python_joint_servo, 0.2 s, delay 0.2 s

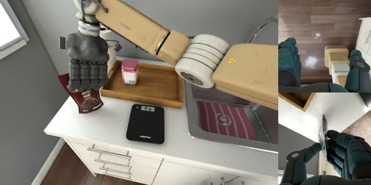R joints 47 51 56 -121 100 41, 642 -512 176, 23 25 -94, -65 76 4, 13, tips 0 -22 179, 43 17 183, 14 17 183, -14 17 183, -43 17 183. L joints 54 16 65 18 -116 100, 653 241 120, 0 0 -100, 0 -100 0, 156, tips 0 97 180, 43 -93 183, 14 -93 183, -14 -93 183, -43 -93 183. Torso joints 609. Camera 382 -181 510, 11 -69 -71, -98 -18 3
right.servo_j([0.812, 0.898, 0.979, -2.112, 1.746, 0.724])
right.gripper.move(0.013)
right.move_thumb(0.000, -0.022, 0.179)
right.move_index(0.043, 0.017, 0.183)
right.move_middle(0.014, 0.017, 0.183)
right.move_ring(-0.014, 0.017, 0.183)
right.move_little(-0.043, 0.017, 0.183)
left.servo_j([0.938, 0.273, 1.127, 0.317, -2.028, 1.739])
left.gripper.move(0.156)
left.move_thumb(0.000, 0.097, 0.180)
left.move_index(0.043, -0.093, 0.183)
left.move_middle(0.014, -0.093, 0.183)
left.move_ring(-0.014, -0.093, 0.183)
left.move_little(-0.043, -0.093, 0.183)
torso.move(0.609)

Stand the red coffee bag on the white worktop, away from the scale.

right.servo_j([0.803, 0.887, 0.969, -2.119, 1.726, 0.713])
right.gripper.move(0.000)
right.move_thumb(0.000, -0.009, 0.174)
right.move_index(0.043, 0.010, 0.180)
right.move_middle(0.014, 0.010, 0.180)
right.move_ring(-0.014, 0.010, 0.180)
right.move_little(-0.043, 0.010, 0.180)
left.servo_j([0.939, 0.273, 1.126, 0.317, -2.028, 1.739])
